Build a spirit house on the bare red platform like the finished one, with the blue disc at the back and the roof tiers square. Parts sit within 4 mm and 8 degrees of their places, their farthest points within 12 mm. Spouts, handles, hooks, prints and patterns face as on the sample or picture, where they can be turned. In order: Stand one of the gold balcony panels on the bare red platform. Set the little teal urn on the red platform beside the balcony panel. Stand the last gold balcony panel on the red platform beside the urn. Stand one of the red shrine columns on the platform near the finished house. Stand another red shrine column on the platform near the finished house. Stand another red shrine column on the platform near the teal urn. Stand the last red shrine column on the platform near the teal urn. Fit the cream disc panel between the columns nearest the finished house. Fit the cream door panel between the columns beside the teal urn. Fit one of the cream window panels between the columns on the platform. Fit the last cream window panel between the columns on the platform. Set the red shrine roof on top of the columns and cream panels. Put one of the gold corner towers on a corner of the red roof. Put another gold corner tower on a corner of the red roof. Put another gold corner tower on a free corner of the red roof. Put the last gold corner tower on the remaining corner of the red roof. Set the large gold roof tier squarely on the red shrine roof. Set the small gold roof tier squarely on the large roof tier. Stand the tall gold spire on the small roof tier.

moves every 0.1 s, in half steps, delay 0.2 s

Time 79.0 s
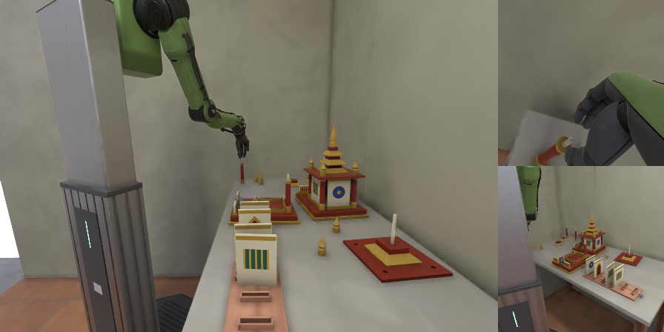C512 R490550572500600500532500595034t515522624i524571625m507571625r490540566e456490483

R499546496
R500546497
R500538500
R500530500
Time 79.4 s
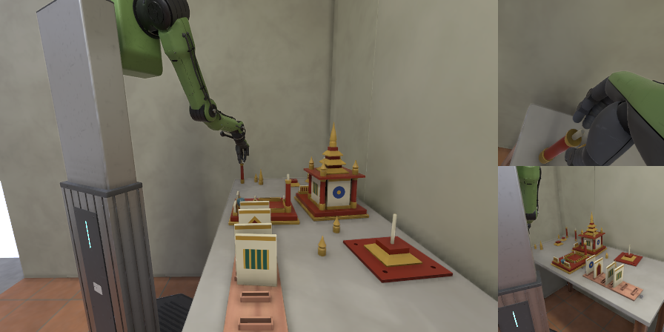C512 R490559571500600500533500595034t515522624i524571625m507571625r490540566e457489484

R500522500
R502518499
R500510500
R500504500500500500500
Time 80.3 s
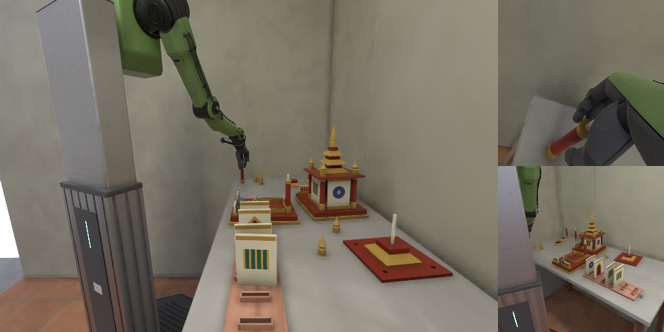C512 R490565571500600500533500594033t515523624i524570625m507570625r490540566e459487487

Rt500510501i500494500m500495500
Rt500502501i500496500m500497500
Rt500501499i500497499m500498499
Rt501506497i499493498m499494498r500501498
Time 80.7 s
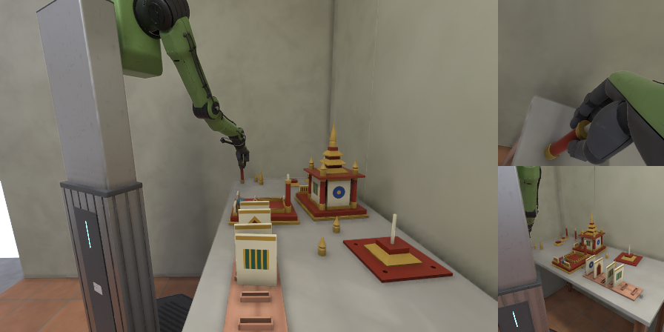C512 R490565571500600500533500594014t515532625i524560626m507560626r490540566e459487487

Rt502513495i498492497m499493497r500500497
Rt502514495
Rt502514495m500494497r500500497
Rt501515495i499491497m500492497r500500497
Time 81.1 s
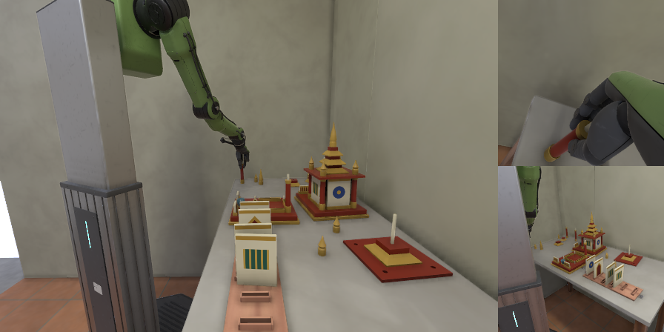C512 R490565571500600500533500594011t515533624i523558625m506558625r490540563e459487486

hold
Rr500500497
Rr500498501
hold
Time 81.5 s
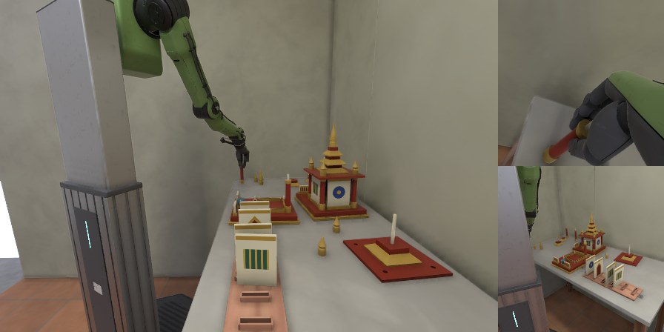C512 R490565571500600500533500594010t515533623i524557625m506558625r490540559e459487486

hold
Rr500499502
Rr500499501
Rr500498501
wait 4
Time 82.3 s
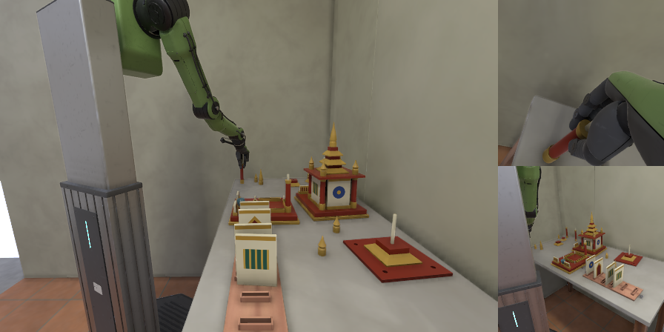C512 R490565571500600500533500594010t515533624i524557625m506558625r490536563e459487487

R500488500
R503476498500502500500
R516472478500508503500
R535472456496518505500
R547476435496524508500
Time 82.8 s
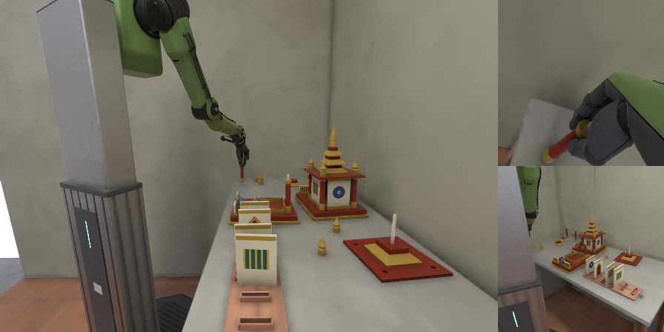C512 R492561570499600500535501594010t515533624i524557625m506558625r490536563e458489483

R554484422495530506500
R554490414495532506500
R552490411494530505500
R548492409495530503500
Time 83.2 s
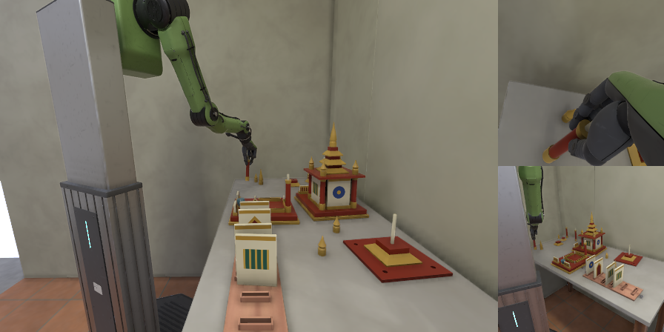C512 R502557553493600497554506584010t515533624i524557625m506558625r490536563e460495470

R547490407497530502500
R544490407496530501500
R543488405496530501500
R540488405497530500500
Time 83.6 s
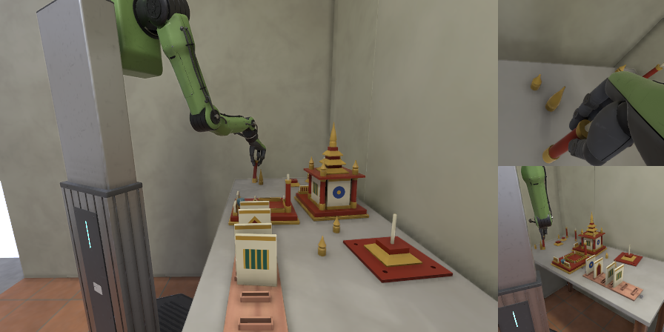C512 R512555533491599496572510569010t515533624i524557625m506558625r490536563e464499454

R537486404496530498500
R536484406498528497500
R536482406498528494500
R534482404498526494500
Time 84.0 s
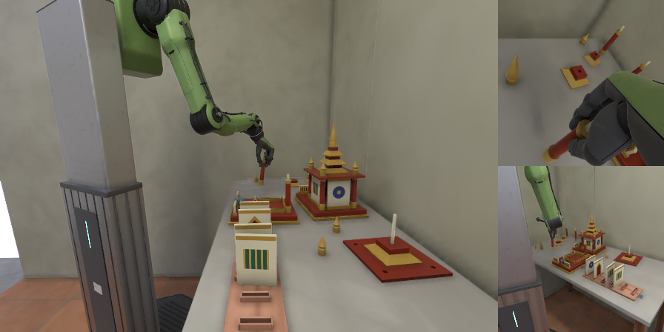C512 R521551510492600496587509549010t515533624i524557625m506558625r490536563e468498436

R534480404500526493500
R534480404501526492500
R534480407503524490500
R534482409503520490500
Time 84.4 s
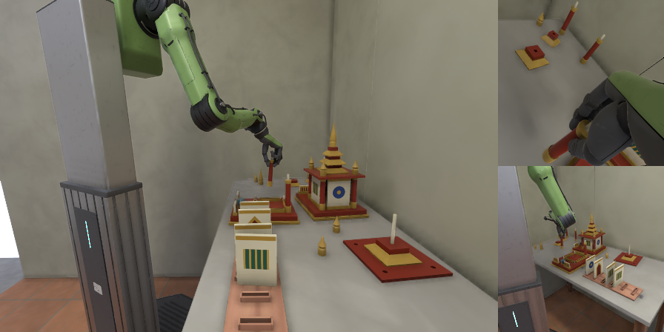C512 R528548491496600498594504532010t515533624i524557625m506558625r490536563e475493417

R532486418503516490500
R526500440503506493500
R519514462502498496500
R510522483499494498500
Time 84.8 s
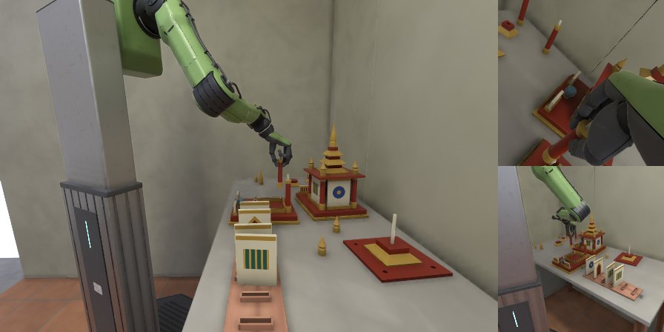C512 R535546474503600501597497522010t515533624i524557625m506558625r490536563e481483401

R504522495500492500500
R500516500500494500500
hold
hold
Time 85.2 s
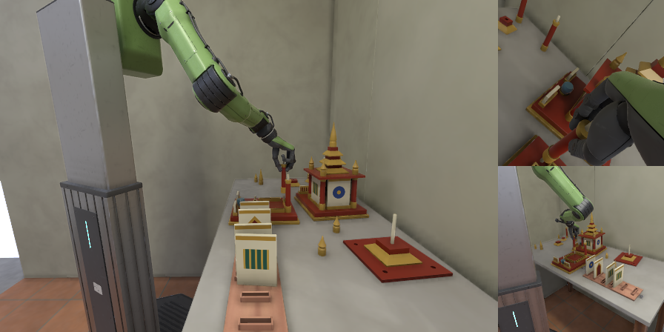C512 R536550472503600501596496526010t515533624i524557625m506558625r490536563e481482399

hold
R501504502500498500500
R501508502500496500500
R500510500500496500500
R500510500
